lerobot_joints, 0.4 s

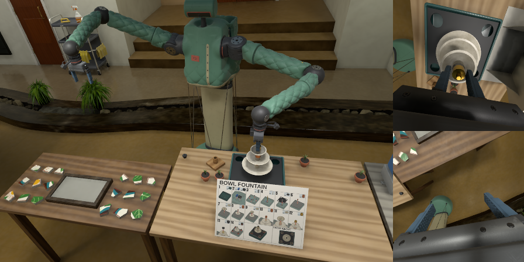R joints -23 119 23 99 116 -83 19, 700 -576 543, 0 0 -100, 0 -100 0, 110. L joints 70 72 -73 103 -97 90 127, 725 529 286, 0 0 -100, 99 12 0, 34. Torso joints 811. Base. Camera 1815 702 1263, -71 -34 -62, -37 92 -9
{"right_j1.pos": -23.0, "right_j2.pos": 118.8, "right_j3.pos": 22.9, "right_j4.pos": 99.4, "right_j5.pos": 115.5, "right_j6.pos": -82.9, "right_j7.pos": 19.3, "right_grip.pos": 100, "left_j1.pos": 70.4, "left_j2.pos": 71.9, "left_j3.pos": -72.6, "left_j4.pos": 102.7, "left_j5.pos": -96.5, "left_j6.pos": 89.7, "left_j7.pos": 126.6, "left_grip.pos": 31, "t1.pos": 811.3, "forward.pos": 0.0, "left.pos": 0.0, "turn_left.pos": 0.0}

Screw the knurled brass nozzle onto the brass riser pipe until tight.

{"right_j1.pos": -23.0, "right_j2.pos": 118.8, "right_j3.pos": 22.9, "right_j4.pos": 99.4, "right_j5.pos": 115.5, "right_j6.pos": -82.9, "right_j7.pos": 19.3, "right_grip.pos": 100, "left_j1.pos": 69.9, "left_j2.pos": 71.8, "left_j3.pos": -71.9, "left_j4.pos": 102.7, "left_j5.pos": -96.7, "left_j6.pos": 90.0, "left_j7.pos": 141.8, "left_grip.pos": 16, "t1.pos": 811.3, "forward.pos": 0.0, "left.pos": 0.0, "turn_left.pos": 0.0}
